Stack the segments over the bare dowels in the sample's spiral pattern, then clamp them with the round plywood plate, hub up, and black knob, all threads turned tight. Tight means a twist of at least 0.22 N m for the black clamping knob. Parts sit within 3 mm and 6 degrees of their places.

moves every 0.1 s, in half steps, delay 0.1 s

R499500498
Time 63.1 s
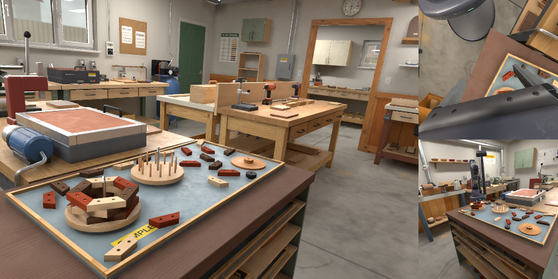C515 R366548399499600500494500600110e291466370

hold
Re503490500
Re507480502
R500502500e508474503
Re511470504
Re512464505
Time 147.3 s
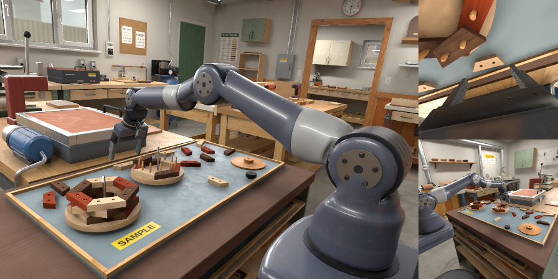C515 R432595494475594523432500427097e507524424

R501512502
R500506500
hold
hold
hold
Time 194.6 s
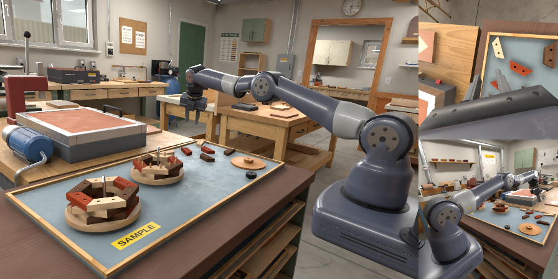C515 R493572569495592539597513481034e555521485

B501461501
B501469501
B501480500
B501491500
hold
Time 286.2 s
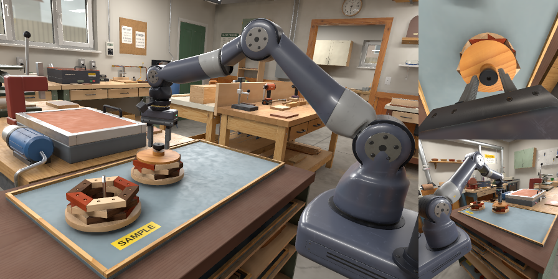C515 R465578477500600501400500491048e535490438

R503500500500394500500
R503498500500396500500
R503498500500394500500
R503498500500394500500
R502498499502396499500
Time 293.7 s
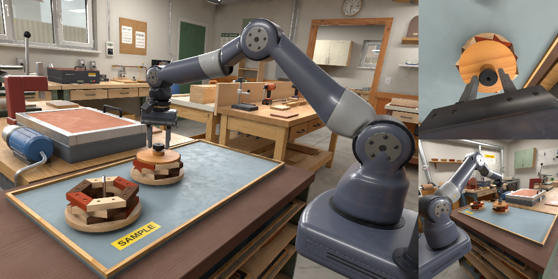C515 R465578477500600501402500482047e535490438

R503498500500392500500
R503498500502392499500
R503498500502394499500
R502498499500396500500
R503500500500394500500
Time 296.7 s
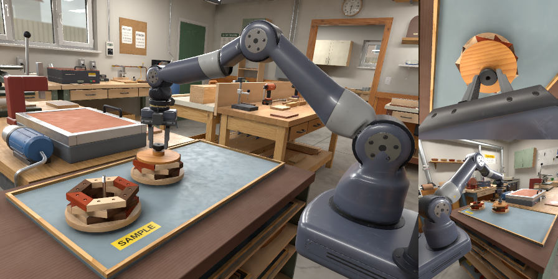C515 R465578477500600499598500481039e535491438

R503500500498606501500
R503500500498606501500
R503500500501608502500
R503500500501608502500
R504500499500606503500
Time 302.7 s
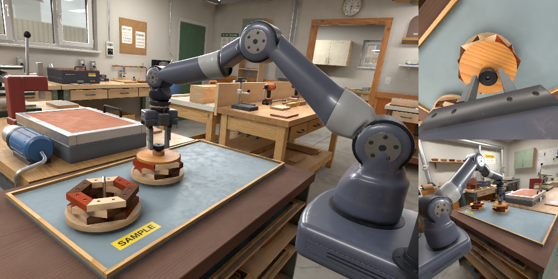C515 R466578477501600499573500568047e534492438

hold
R503498500501496502500
R502498499501500502460
R502498499500500500460
R503498500500500500460
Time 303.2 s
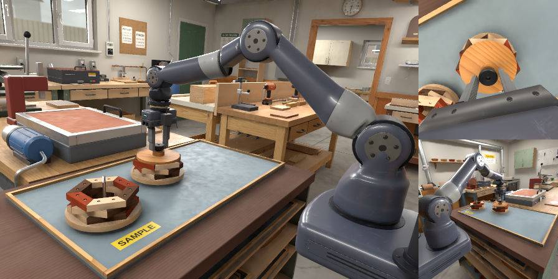C515 R466578477501600500565500576040e534492438

R503498500500500500460
R503498500500508500500
R503500500500548500500
R503500500500588500500
R503502500498606501500
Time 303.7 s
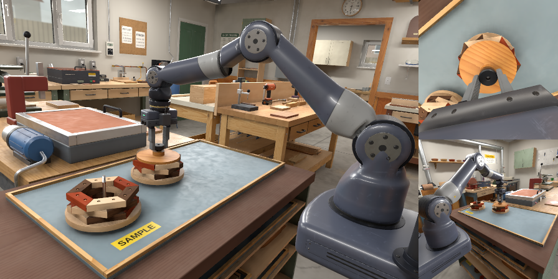C515 R465578477501600499592499540039e534492438

R503502500498610501500
R503502500498612501500
R503504500498612501500
R503504500500610503500
R503504500501610502500
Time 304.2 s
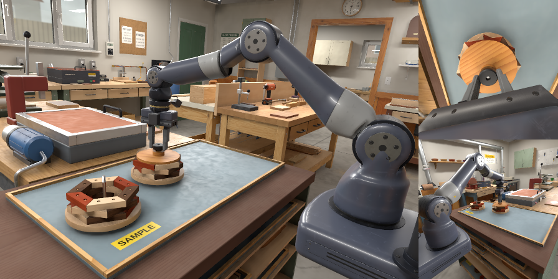C515 R465578477500600499586500449039e534491438

R503504500500608500500
R503504500498606501500
R504504499498604501500
R504504499500606500500
R504504499500606500500
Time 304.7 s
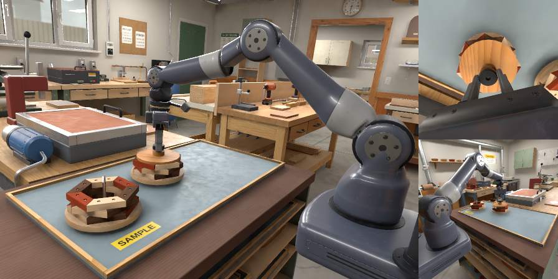C515 R465578477499600500504500400039e535491438

R504504499500606500500
R504504499498604501500
R504504499498604501500
R504504499498604501500
R504504499498604501500
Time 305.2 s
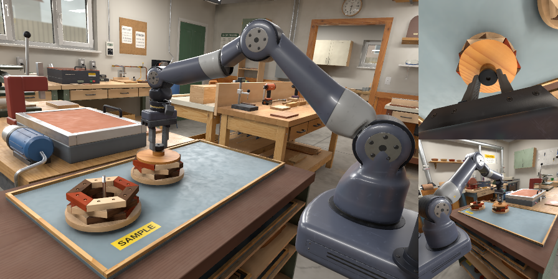C515 R465579478499600501418500443039e535491438

R504504499498604501500
R503504497498604501500
R503504497498594501500
R503504497498582501500
R503506497500574503500
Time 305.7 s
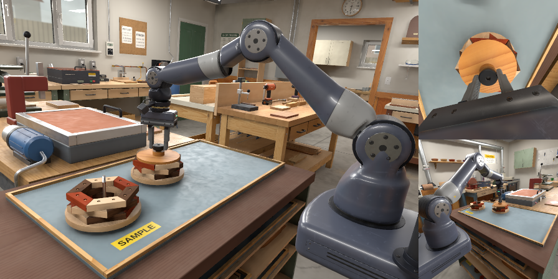C515 R465579478501600501405501530039e534492438

R503506497500568503500
R503504497498558501500
R503504500500548500500
R503502500500536500500
R504502499500526500500
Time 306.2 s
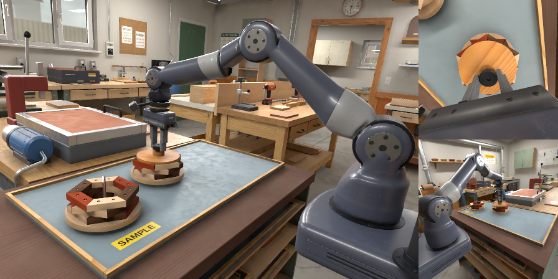C515 R465579477501600501430500571038e534492438

hold
R504502499500506500500
hold
hold
R506502500500534500500
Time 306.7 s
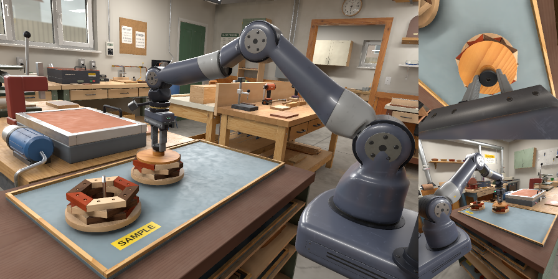C515 R465579477501600501434500575038e534492438

R506502500500568500500
R504502499500578500500
R504502499500580500500
R504502499498580501500
R504502499498576501500
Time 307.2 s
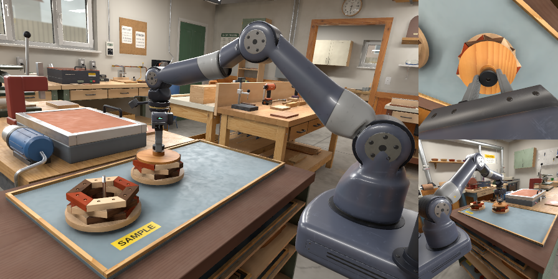C515 R465579477501600500494500600038e534492438

R504502499500548500500
R504502499500520500500
hold
hold
R504502499500504500514
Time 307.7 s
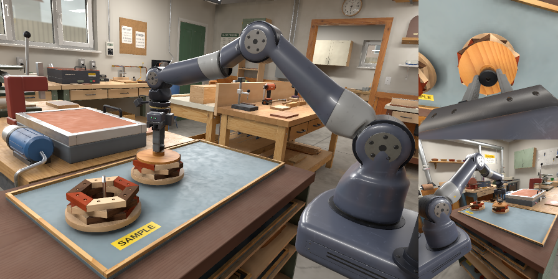C515 R465579477501600500514500599038e534492438

hold
hold
hold
R500486500500500500508
R500466500
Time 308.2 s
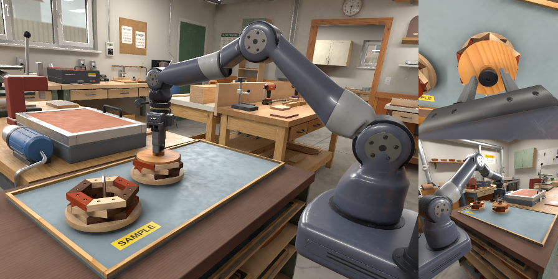C515 R465579477501600500516500599060e534492438

R503442500
R503422500
R503414500
R503418500
R503432500
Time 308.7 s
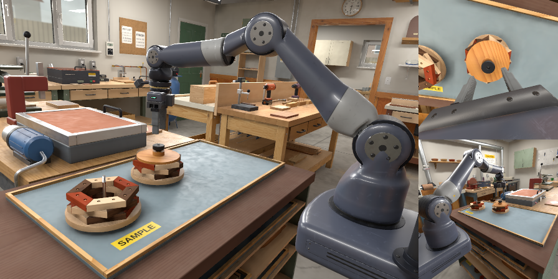C515 R465559477501600500516500599060e538486436

R503450500
R503470500
hold
hold
hold
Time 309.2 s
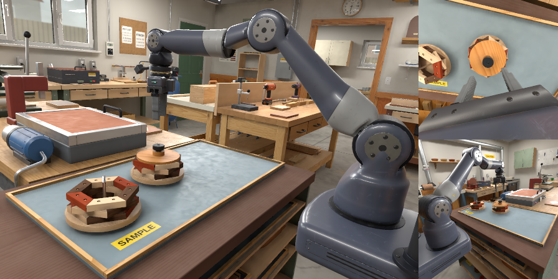C515 R465552477501600500515500599060e538485436

hold
hold
hold
hold
hold
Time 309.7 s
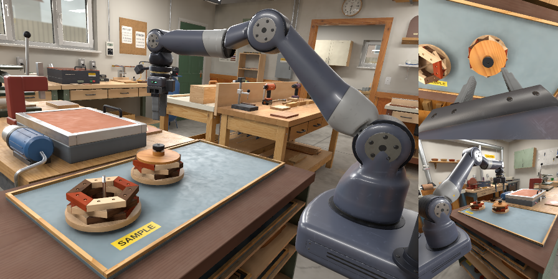C515 R466552477501600500515500599060e538485436

hold
hold
hold
hold
hold
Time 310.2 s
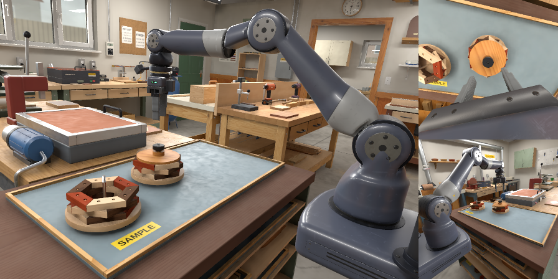C515 R466552477501600500515500599060e538485436

done
